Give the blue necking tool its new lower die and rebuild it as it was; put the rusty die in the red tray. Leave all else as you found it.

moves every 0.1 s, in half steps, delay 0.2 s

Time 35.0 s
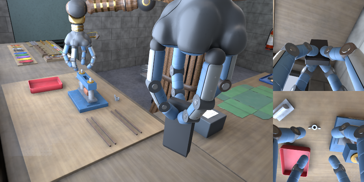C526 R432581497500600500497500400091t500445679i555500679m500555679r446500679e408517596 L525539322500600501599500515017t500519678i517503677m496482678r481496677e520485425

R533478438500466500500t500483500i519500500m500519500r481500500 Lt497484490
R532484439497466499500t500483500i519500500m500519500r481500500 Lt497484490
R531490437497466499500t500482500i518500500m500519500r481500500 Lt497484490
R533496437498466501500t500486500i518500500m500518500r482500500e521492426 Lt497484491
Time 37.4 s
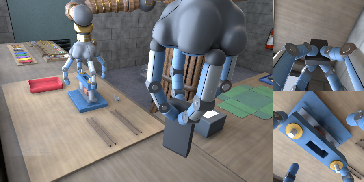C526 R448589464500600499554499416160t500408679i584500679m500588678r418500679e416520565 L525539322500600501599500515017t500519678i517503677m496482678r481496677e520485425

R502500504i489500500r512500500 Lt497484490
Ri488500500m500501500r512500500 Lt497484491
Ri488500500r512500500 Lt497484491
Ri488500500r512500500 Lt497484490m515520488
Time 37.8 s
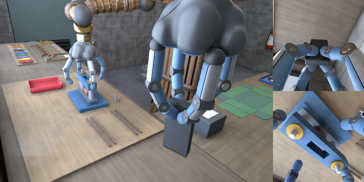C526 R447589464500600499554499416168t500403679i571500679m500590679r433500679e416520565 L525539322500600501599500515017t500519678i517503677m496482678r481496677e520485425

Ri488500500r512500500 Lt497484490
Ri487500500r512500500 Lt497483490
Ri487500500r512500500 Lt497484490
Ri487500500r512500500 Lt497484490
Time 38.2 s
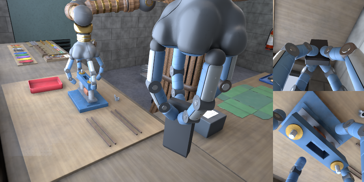C526 R448589464500600499554499416169t500402679i556500679m500591679r447500679e416520565 L525539322500600501599500515017t500519678i517503677m496482678r481496677e520485426

Ri487500500r512500500 Lt497484490
Ri487500500r512500500 Lt497484491
Ri487500500r513500500 Lt497484491
Ri487500500r513500500 Lt497484490
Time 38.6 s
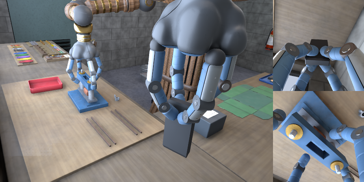C526 R448589464500600499554499416169t500402679i541500679m500591679r461500679e416520565 L525539322500600501599500515017t500519678i517503677m496482678r481496677e520485425

Ri486500500r513500500 Lt497483490
Rt500514500i496500498m500497500r503500498 Lt497483490
Rt500525500i486500491m500481501r514500491 Lt497484490
Rt500532499i474500483m500467500r526500483 Lt497484490
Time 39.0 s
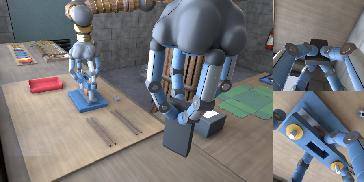C526 R448589464500600499554499416168t500403679i529500681m500591679r473500681e416520565 L525539322500600501599500515017t500519678i517503677m496482678r481496677e520485425

R501496502500500500500t500532498i468499480m500459498r531500480 Lt497484490
Ri469499481r530499481 Lt497484490
R503492501501500502500t500530499m500458498 Lt497484490
R503482501 Lt497484491
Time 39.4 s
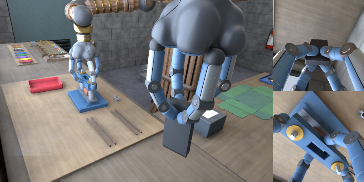C526 R447589464500600500554499416157t500413678i527501678m500589679r474501678e416520565 L525539322500600501599500515017t500519678i517503677m496482678r481496677e520485425

R503470501e503480488 Lt497484491
R503456501e501470488 Lt497484490
R503446501 Lt497483490
R503428501 Lt497483490
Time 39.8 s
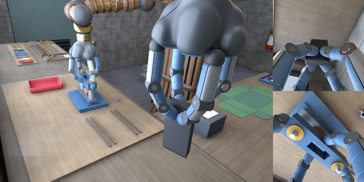C526 R447587464500600500554500416157t500413678i527501678m500589679r474501678e416517564 L525539322500600501599500515017t500519678i517503677m496482678r481496677e520484426

R500416500500502500500 Lt497484490
R482434495500510500500i470499482m500460498r529499482 Lt497484490
R457468489500520500500e503490492 Lt497484490
R434496482500530500500e504502494 Lt497484490
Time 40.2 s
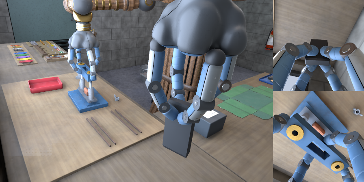C526 R447574464500600501553501415157t500413678i527501678m500589679r474501678e416511563 L525539322500600501599500515017t500519678i517503677m496482678r481496677e520485426

R425514480498536501500e504506494 Lt497484491
R422526479498536501500e507510486 Lt497484491
R424532478498536501500e510518482 Lt497484490
R426540479498538501500e512522479 Lt497483490
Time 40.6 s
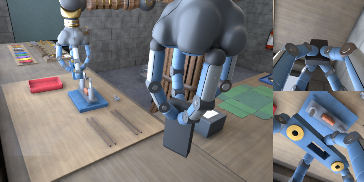C526 R435575460500600501535501406157t500413678i527502678m500590679r474502678e416511563 L525539322500600501599500515017t500519678i517503677m496482678r481496677e520484426

R429548480498538501500e515526475 Lt497483490
R433558483499536503500e519530469 Lt497484490
R437568483499536503500t500529499i471499483m500461498r528499483e523536468 Lt497484490
R449574486497532503500e523538468 Lt497484490
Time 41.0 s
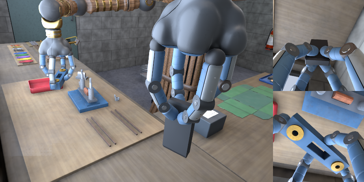C526 R416588454501600501503501400157t500413678i527502678m500590679r474502678e419518558 L525539322500600501599500515017t500519678i517503677m496482678r481496677e520484426

R465576492497526503500e522540472 Lt497484490
R481558498497518503500e520536476 Lt497484491
R496536502498508501500e516524486 Lt497484491
R502516504498502501500e511512486 Lt497484491
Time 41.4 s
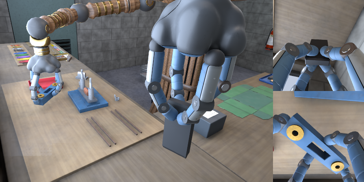C526 R406605451500600501483501402157t500413678i527502678m500590679r474502678e422525554 L525539322500600501599500515017t500519678i517503677m496482678r481496677e520485426

R503510505e509508487 Lt497483490
R502504504e508504490 Lt497483490
R501494502498500501500i472500484m500460498r528500484e508502488 Lt497483490
R502494504e509502485 Lt497484490
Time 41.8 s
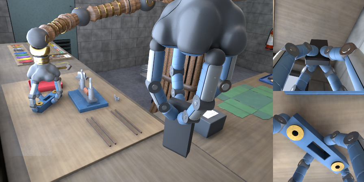C526 R405613451500600501479501402157t500413678i527502678m500590679r474502678e424529554 L525539322500600501599500515017t500519678i517503677m496482678r481496677e520485426

Re510502482 Lt497484490
Rm500461498 Lt497483490
R502500504t500525500i475500486m500465499r525500486 Lt497484490
Rt500512501i488500495m500484501r512500495 Lt497484490
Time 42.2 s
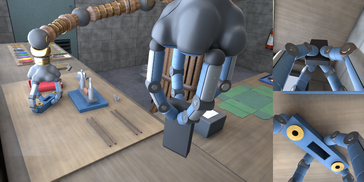C526 R405613450500600499479499402157t500413678i527502678m500590679r474502678e424529554 L525539322500600501599500515017t500519678i517503677m496482678r481496677e520484426

Rt500499500i500500501m500500501r500500501 Lt497484490
R500498504i501500500m500501500r499500500 Lt497484490
R500498504t500498499i502500499m500501500r499500499 Lt497484491
Rt500498500i502500499m500501500r498500499 Lt497484491
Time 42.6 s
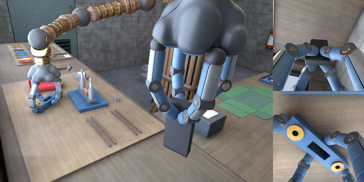C526 R405613450500600500479499402161t500411678i529502679m500592679r473502679e424529554 L525539322500600501599500515017t500519678i517503677m496482678r481496677e520485426

R502496504t500497500i503500499m500503500r496500499 Lt497484490
R502486504t500495500i516499500m500510500r484499500 Lt497483490
R502470504t500490501i526498501m500514500r474499501e501482488 Lt497483490
R502462504t500488501i534498501m500514500r466498501e500478491 Lt497484490
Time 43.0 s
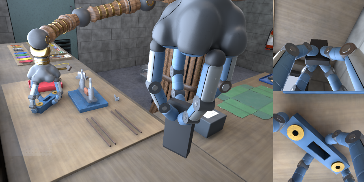C526 R405613450500600500479500402167t500408678i532502678m500594679r470502678e424529553 L525539322500600501599500515017t500519678i517503677m496482678r481496677e520485426

R502462504t500486501i536499501m500508500r463499501e501482493 Lt497484490
R502472504t500492501i536500500r463499500 Lt497484490
Rt500495500i533500499r467500499 Lt497484490
Ri524500499r475500499 Lt497484491
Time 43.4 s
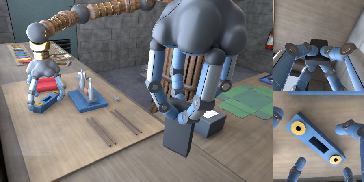C526 R405605450500600500479500402195t500392679i570500680m500610679r431500680e422524554 L525539322500600501599500515017t500519678i517503677m496482678r481496677e520485426

Lt497484491
Rt500502500i500500499m500498500r501500500 Lt497484490
R503488505t500516500i491500500m500493500r511500500 Lt497483490
R503476505t500516500i489500500m500488500r512500500 Lt497483490
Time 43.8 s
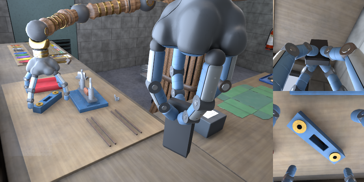C526 R405605450500600500479500402195t500390679i598500679m500610679r402500679e422524554 L525539322500600501599500515017t500519678i517503677m496482678r481496677e520485426

R514464516t500513499i488500500m500489500r511500500 Lt497484490
R532458527t500507499i488500500m500489500r512500500 Lt497484490
R547450540t500505500i488500500m500489500r512500500 Lt497484490
R555446547t500506500i488500500m500489500r512500500e480482538 Lt497484490
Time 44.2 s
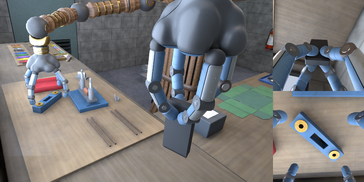C526 R406601451500600500479500402172t500406679i587500679m500598679r414500679e421523556 L525539322500600501599500515017t500519678i517503677m496482678r481496677e520485426

R561446551t500508500i488500500m500489500r512500500e481478535 Lt497484491
R564448552t500509500i488500500m500489500r512500500 Lt497484491
R564450554t500510500i488500500m500489500r512500500 Lt497484490
R564450554t500509500i488500500m500489500r512500500 Lt497483490
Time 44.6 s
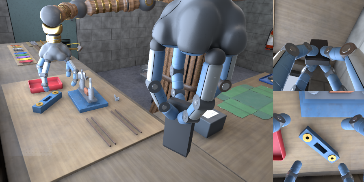C526 R420589462499600500479499402148t500416679i571500679m500584679r430500679e415518568 L525539322500600501599500515017t500519678i517503677m496482678r481496677e520485425

R564456552t500509500i488500500m500489500r512500500e490484522 Lt497483490
R559460548t500509500i489500500m500488500r505500500 Lt497484490
R545474536t500511500i495500500m500488500r505500500 Lt497484490
R526490523t500512500i496500500m500488500r504500500 Lt497484490
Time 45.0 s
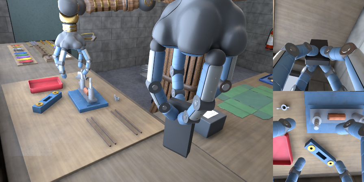C526 R434579473499600499479499402123t500428679i557500679m500571679r444500679e412515576 L525539322500600501599500515017t500519678i517503677m496482678r481496677e520485425

R513500514t500512500m500488500 Lt497484490
R506502508t500512500m500494500 Lt497484491
R504500505t500505500m500494500 Lt497484491
Ri499500500m500499500r501500500 Lt497484490
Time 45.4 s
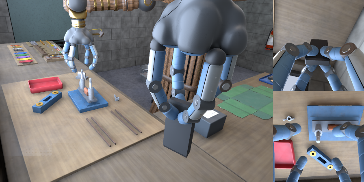C526 R439577477500600500479500402095t500442679i552500679m500557679r448500679e412516577 L525539322500600501599500515017t500519678i517503677m496482678r481496677e520485425

Rt500503499i494500498m500492498r506500498 Lt497483490
Rt500501500i499500500m500499500r501500500 Lt497483490
Lt497484490
R500520504t500505501i496500501m500496501r504500501 Lt497484490
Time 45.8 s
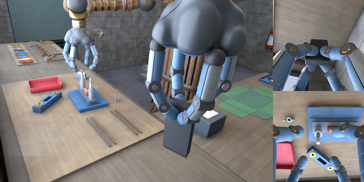C526 R439577477500600500479500402084t500447679i549500678m500551678r451500678e412516577 L525539322500600501599500515017t500519678i517503677m496482678r481496677e520485425

R500548504t500511500i490500500m500489500r510500500 Lt497484490
R500568504t500513500i488500500m500487500r512500500e505536502 Lt497484490
R500576504497502499500t500513500i488500500m500487500r512500500e506540504 Lt497484491
R500566504t500512500i488500500m500487500r512500500e506534499 Lt497484491
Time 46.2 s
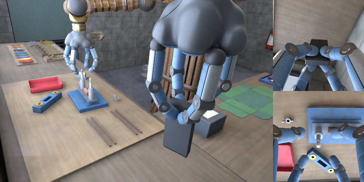C526 R439584477500600500479500402071t500455679i543500679m500545679r457500679e412521578 L525539322500600501599500515017t500519678i517503677m496482678r481496677e520485425

R500546504t500513500i488500500m500487500r512500500e505526497 Lt497484490
R502522504t500513500i487500500m500487500r513500500e505516496 Lt497483490
Rt500513500i487500500m500487500r513500500 Lt497483490
Rt500512499i487500499m500486499r513500499 Lt497484490
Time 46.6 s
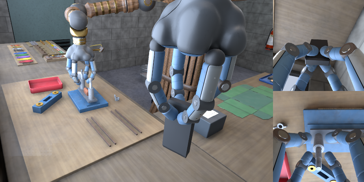C526 R439596477501600500478500402044t500469679i531500679m500532679r469500679e413526579 L525539322500600501599500515017t500519678i517503677m496482678r481496677e520485425

Rt500504498i494500497m500494497r506500497 Lt497484490
R499498503t500505496i492500495m500492495r508500495 Lt497484490
Rt500508495i488500493m500488493r511500493 Lt497484490
R499488503t500508496i489500494m500489494 Lt497484491
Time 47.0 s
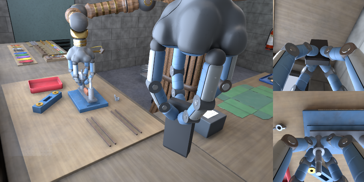C526 R439598477500600500478500402021t500480679i520500679m500521679r480500679e413526579 L525539322500600501599500515017t500519678i517503677m496482678r481496677e520485425

R499472503m500490495 Lt497484491
R502448504 Lt497484491
R502426504 Lt497483490
R499406503e495452489 Lt497483490
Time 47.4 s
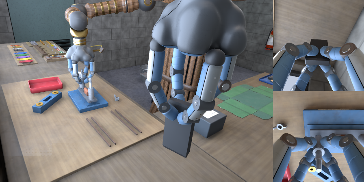C526 R439594477500600500478500402019t500481678i520500678m500520678r481500678e413524579 L525539322500600501599500515017t500519678i517503677m496482678r481496677e520485425

R499398503e496444486 Lt497484490
R505412506e499456487 Lt497484490
R514438511e499472494 Lt497484490
R532474523e499488498 Lt497484490
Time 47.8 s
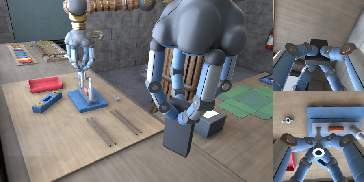C526 R439574477500600499478499403019t500481678i519500678m500520678r481500678e411514578 L525539322500600501599500515017t500519678i517503677m496482678r481496677e520484425

R554508537 Lt497484490
R568536548 Lt497484491
R572552551 Lt497484491
R566566547e504542509 Lt497484490
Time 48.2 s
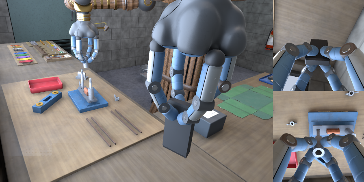C526 R448572482500600499478499402019t500481678i519500678m500520678r481500678e411515581 L525539322500600501599500515017t500519678i517503677m496482678r481496677e520485425

R558576540 Lt497483490
R543586531 Lt497483490
R530594522 Lt497484490
R517584514e512546501 Lt497484490
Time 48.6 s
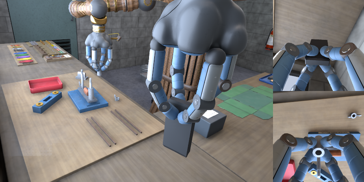C526 R462587491500600499478499402019t500481678i519500678m500520678r481500678e412526583 L525539322500600501599500515017t500519678i517503677m496482678r481496677e520485425

R508566507e509532500 Lt497484490
R502546504e506522499 Lt497484490
R502528504e504516500 Lt497484491
R499512503 Lt497484491
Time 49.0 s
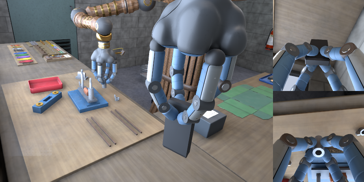C526 R465604493500600500478500402019t500481678i519500678m500520678r481500678e413533584 L525539322500600501599500515017t500519678i517503677m496482678r481496677e520485425

Lt497484490
Lt497483490
R502498504 Lt497483490
Lt497484490
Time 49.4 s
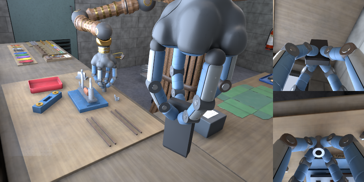C526 R465608493500600500478500402019t500481678i519500678m500520678r481500678e414535585 L525539322500600501599500515017t500519678i517503677m496482678r481496677e520485425

Lt497484490
Rt500505498i493499497m500494497r507499497 Lt497484490
Rt500501499i498500499m500498499r502500499 Lt497484490
R500496504t500499500i501500500m500501500r499500500 Lt497484491
Rt500499500i501500500m500501500r499500500 Lt497484491
R501492502t500498500i502500500m500502500r498500500 Lt497484491
R501478502t500498500i502500500m500502500r498500500 Lt497484490
R501458502t500493500i507500500m500507500r493500500 Lt497483490
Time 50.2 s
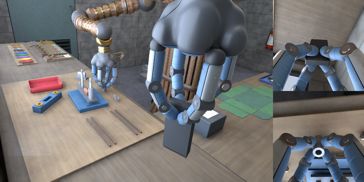C526 R465608493500600500478500402023t500479679i521500679m500521679r479500679e414535585 L525539322500600501599500515017t500519678i517503677m496482678r481496677e520485425

R499432498t500488500i512500500m500512500r488500500 Lt497483490
R498414490t500484500i517500500m500516500r483500500e495454476 Lt497484490
R494412468t500482500i519500500m500519500r481500500e499446459 Lt497484490
R488418446t500482500i519500500m500519500r481500500 Lt497484490
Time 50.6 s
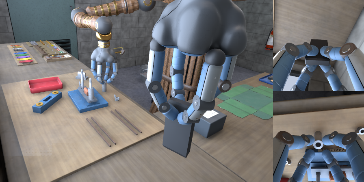C526 R465599493500600499478499402035t500472679i527500678m500527679r473500678e413531584 L525539322500600501599500515017t500519678i517503677m496482678r481496677e520485425

R485432428 Lt497484490
R481448416 Lt497484490
R482462409501498502500 Lt497484491
R482474407e530470420 Lt497484491
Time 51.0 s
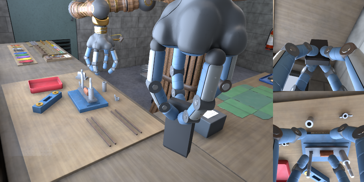C526 R462580478501600500478500402080t500450679i549500678m500549679r451500678e415519569 L525539322500600501599500515017t500519678i517503677m496482678r481496677e520485425

R481486410 Lt497484491
R482494422 Lt497483490
R487504449 Lt497483490
R493510475 Lt497484490
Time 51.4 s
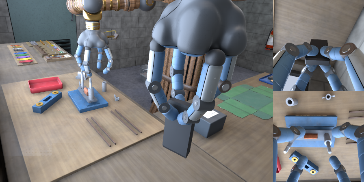C526 R457575458500600501479501402082t500449679i551500679m500551679r449500678e421514553 L525539322500600501599500515017t500519678i517503677m496482678r481496677e520485426

R497510493 Lt497484490
R499504498 Lt497484490
Lt497484490
Lt497484490
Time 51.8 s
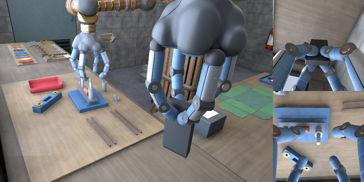C526 R456577452500600501479501402082t500449679i551500679m500551679r449500678e423515550 L525539322500600501599500515017t500519678i517503677m496482678r481496677e520485426

Lt497484491
R500498504 Lt497484491
Lt497484490
Lt497483490
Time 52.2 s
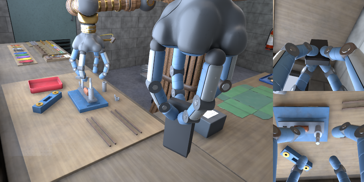C526 R456577451500600500479500402082t500449679i551500679m500551679r449500678e423515550 L525539322500600501599500515017t500519678i517503677m496482678r481496677e520485426

R500498504 Lt497483490
Lt497484490
Lt497484490
Lt497484490
Lt497484490
Rt500501500 Lt497484491
R500518504t500506500i494500500m500494500r506500500 Lt497484491
R500546504t500512500i489500500m500489500r511500500e504522498 Lt497484491
R501568506t500512500i489500500m500489500r511500500e504532500 Lt497484490
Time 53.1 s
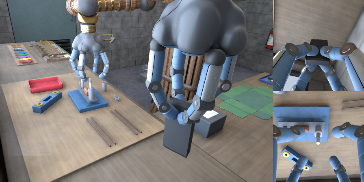C526 R455577451500600500479500402082t500449679i551500679m500551679r449500678e423515551 L525539322500600501599500515017t500519678i517503677m496482678r481496677e520485426

R500576504t500512500i489500500m500489500r511500500 Lt497483490
R500564504t500512500i489500500m500488500r511500500 Lt497483490
R502544504t500512500i489500500m500488500r511500500 Lt497484490
R500522504t500512500i488500500m500488500r512500500 Lt497484490
